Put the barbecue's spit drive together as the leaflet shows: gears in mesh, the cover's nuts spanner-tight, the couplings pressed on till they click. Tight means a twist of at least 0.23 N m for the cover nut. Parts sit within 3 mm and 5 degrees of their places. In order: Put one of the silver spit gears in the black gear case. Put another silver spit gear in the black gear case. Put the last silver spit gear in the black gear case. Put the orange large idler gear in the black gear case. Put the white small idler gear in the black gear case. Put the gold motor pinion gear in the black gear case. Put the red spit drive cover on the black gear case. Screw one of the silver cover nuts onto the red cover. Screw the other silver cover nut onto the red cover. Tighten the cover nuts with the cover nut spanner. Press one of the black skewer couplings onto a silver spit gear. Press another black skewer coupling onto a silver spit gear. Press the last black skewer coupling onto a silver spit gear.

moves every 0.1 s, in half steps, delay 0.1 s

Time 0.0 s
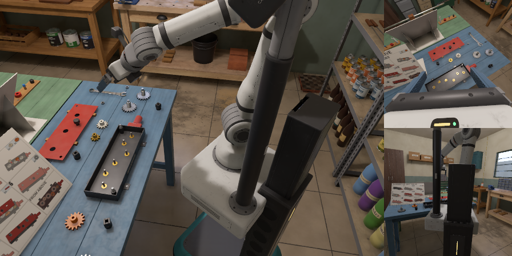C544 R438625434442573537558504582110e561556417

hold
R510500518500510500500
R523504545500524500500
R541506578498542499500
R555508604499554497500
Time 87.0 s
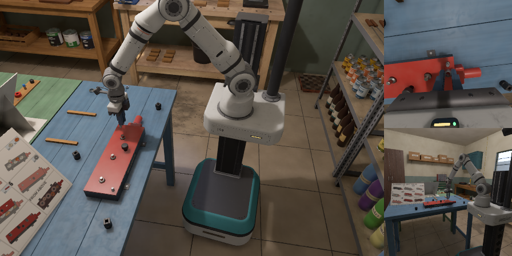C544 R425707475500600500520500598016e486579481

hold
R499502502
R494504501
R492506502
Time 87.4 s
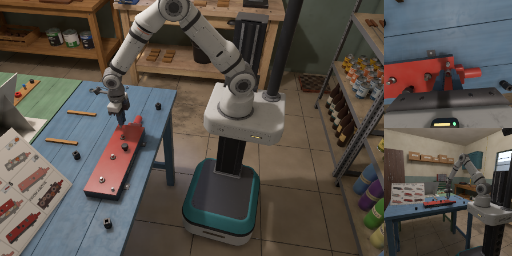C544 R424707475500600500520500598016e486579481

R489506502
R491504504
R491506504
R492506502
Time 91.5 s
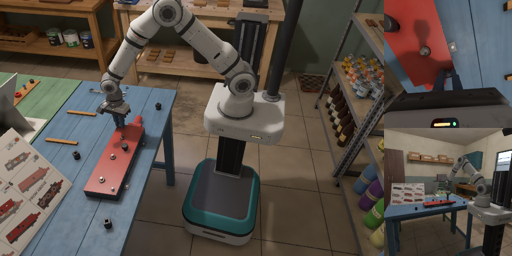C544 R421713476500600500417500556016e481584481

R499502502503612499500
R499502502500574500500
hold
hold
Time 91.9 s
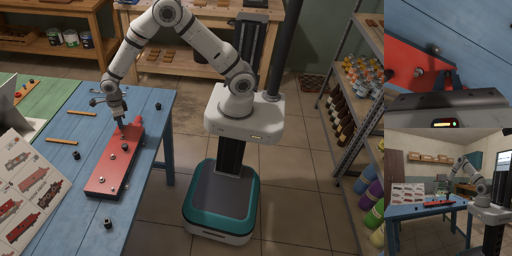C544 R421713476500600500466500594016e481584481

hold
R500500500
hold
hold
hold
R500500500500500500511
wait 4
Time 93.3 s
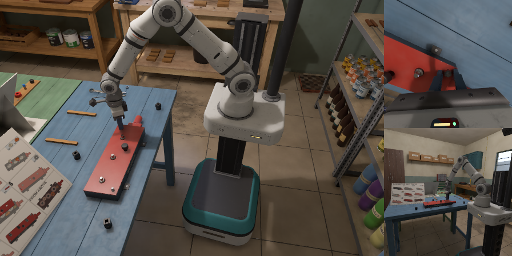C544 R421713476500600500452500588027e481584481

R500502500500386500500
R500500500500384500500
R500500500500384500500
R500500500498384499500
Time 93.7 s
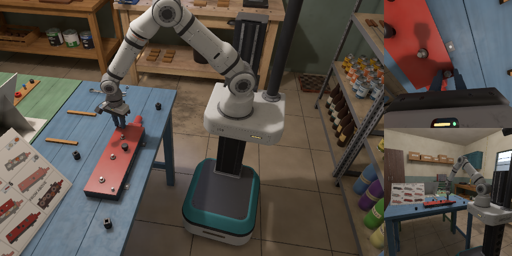C544 R421714476500600501404500528027e481584481

R500500500498384499500
R500500500498384499500
R500500500500384500500
R500500500500384500500
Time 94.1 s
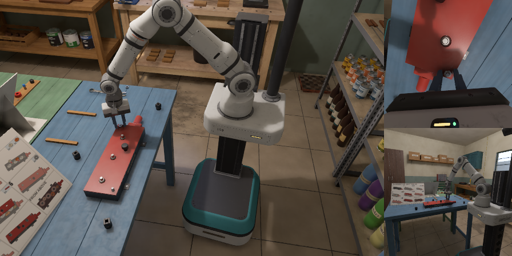C544 R421714476500600500413500450027e481584481

R500498500500384500500
R500498500498384499500
R500500500498384499500
R500500500498384499500
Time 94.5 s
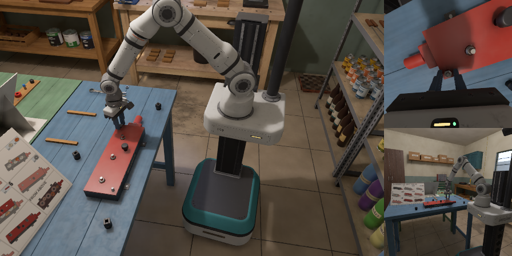C544 R421714476500600500476500403027e481584481

R500500500500384500500
R500500500500384500500
R500500500500384500500
R500500500498384499500
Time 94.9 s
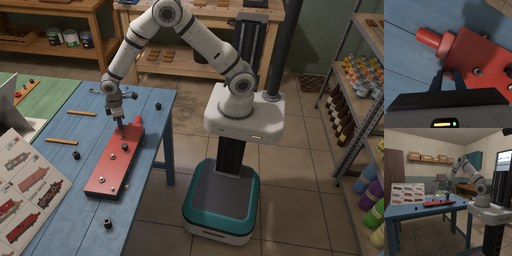C544 R421714476500600500553500415027e481584481

R500500500498382499500
R500500500500382500500
R500500500499384502500
R500498500499384502500
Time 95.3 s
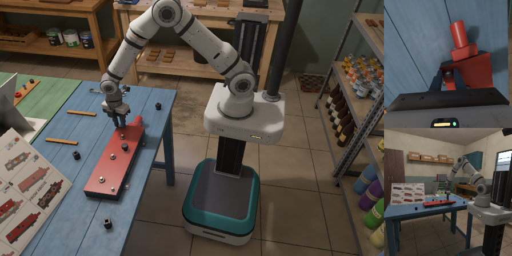C544 R421714476500600500598500480027e481584481

R500498500498384499500
R500500500500384500500
R500500500500384500500
R500500500500400500500
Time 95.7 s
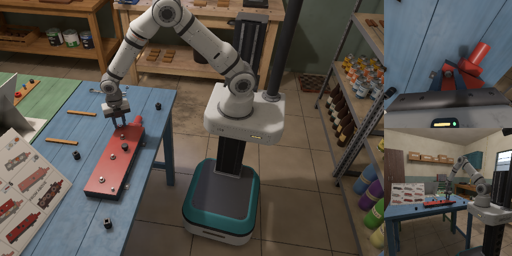C544 R421714476500600500582500557027e481584481

R500500500500442500500
R500500500500480500500
hold
hold
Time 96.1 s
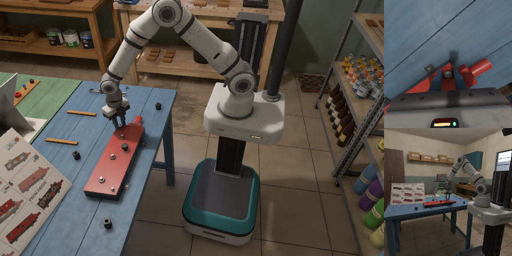C544 R421714476500600500565500576027e481584481

R500500500500500500482
hold
hold
hold
hold
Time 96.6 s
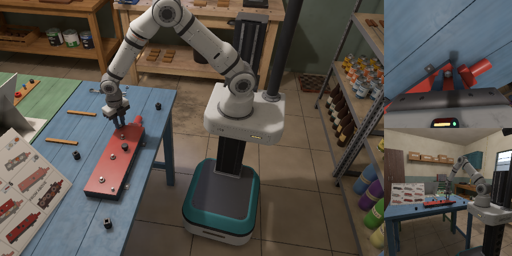C544 R421714476500600500565500576017e481584481

hold
R500500500500504500500
R500500500500536500500
R500500500500578500500
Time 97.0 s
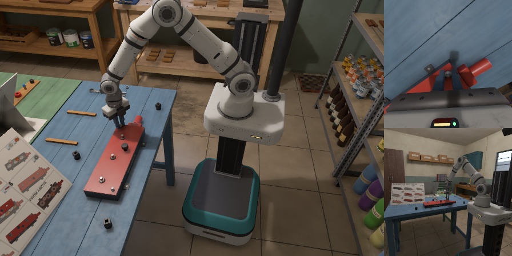C544 R421714476500600500571500571016e481584481

R500500500500608500500
R500500500500616500500
R500500500500616500500
R498500499502616501500
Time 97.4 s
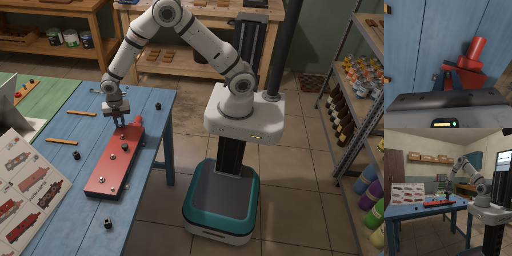C544 R421714476500600500600500502016e481584481

R498500499502616501500
R498500499502616501500
R498500499500616500500
R498500499500616500500
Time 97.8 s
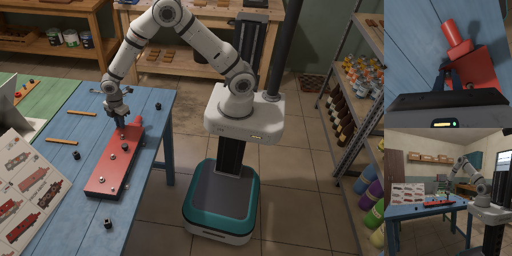C544 R421714476500600500571500429016e481584481

R498500499500616500500
R497500501502616501500
R497500501502616501500
R497500501502616501500
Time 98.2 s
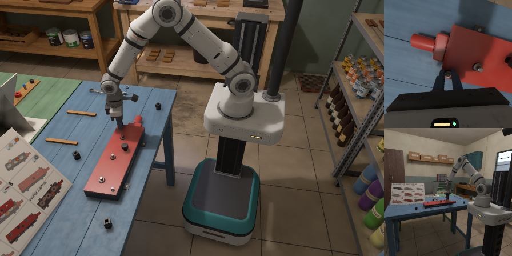C544 R421714476500600500498500400016e481584481

R497500501502616501500
R497500501502616501500
R497500501502616501500
R497500501502616501500
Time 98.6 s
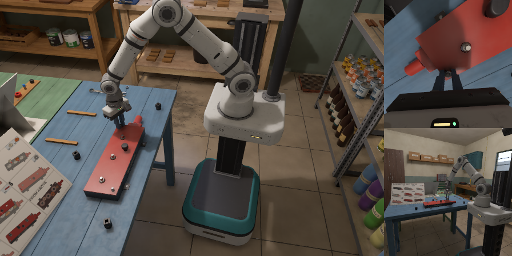C544 R421714475500600500427500432016e481584481

R499500502502616501500
R499500502502616501500
R499500502500616500500
R499500502500616500500
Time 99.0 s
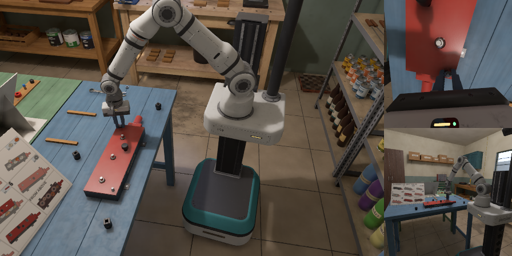C544 R421714475500600500400500506016e481584481

R499500502502616501500
R499500502503616499500
R499500502503616499500
R499500502500614500500
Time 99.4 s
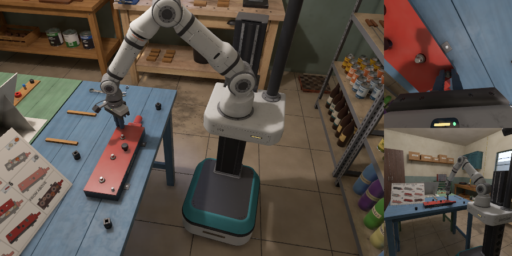C544 R421714475500600500435500576016e481584481

R499500502500580500500
R499500502500538500500
hold
hold
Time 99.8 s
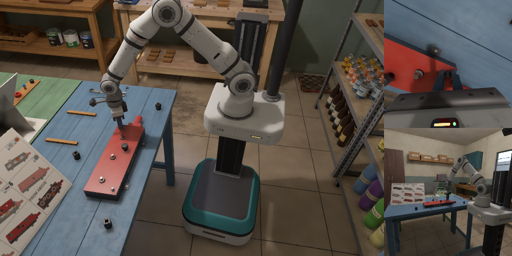C544 R421714475500600500466500594016e481584481

R500500500502498501511
hold
hold
hold
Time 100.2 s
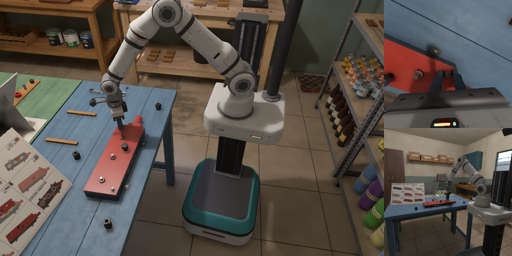C544 R421714476500600500466500594027e481584481

R502500501500496500500
R502500501498464499500
R500500500498422499500
R500500500500392500500
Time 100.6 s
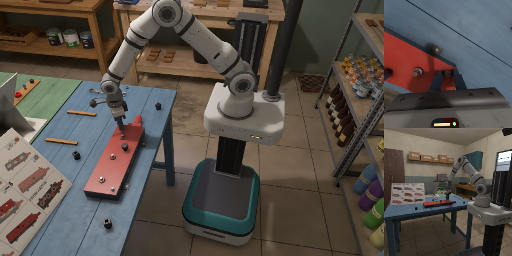C544 R421714476500600500444500583027e481584481

R500500500500384500500
R500498500500384500500
R500498500500384500500
R500500500500384500500
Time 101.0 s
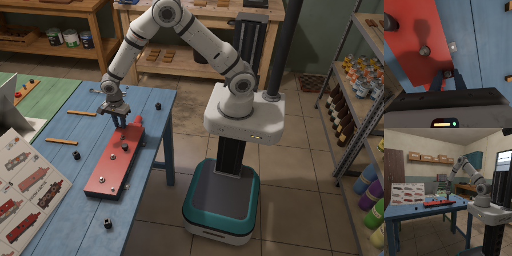C544 R421714476500600500401500517027e481584481

R500500500498384499500
R500500500498384499500
R500500500500384500500
R500500500500382500500
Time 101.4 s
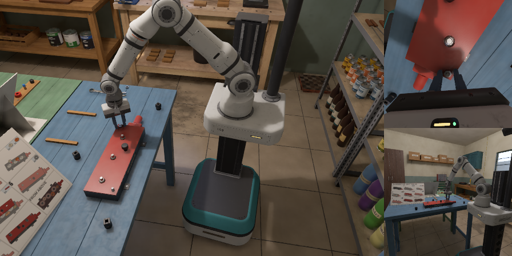C544 R421714476500600500419500441027e481584481

R500500500500382500500
R500500500498384499500
R500500500500384500500
R500498500500384500500
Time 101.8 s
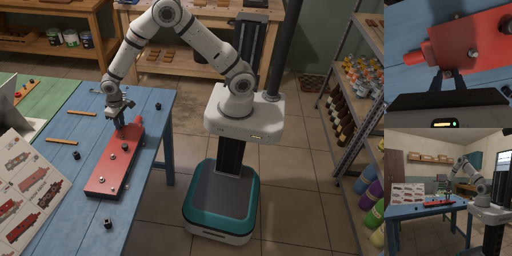C544 R421714476500600500487500401027e481584481

R500500500500384500500
R500500500498384499500
R500500500498384499500
R500498500500384500500
